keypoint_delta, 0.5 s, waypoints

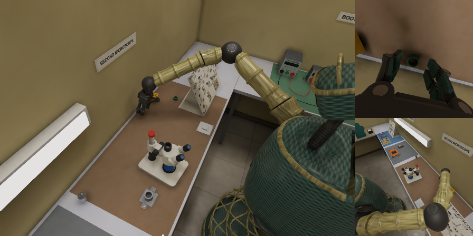R -154 971 994, -21 97 10, -41 0 -91, 62. Base. Camera 1020, 5 72 69, 100 -7 0

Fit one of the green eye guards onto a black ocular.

R493522503499501500499501500 B500500500
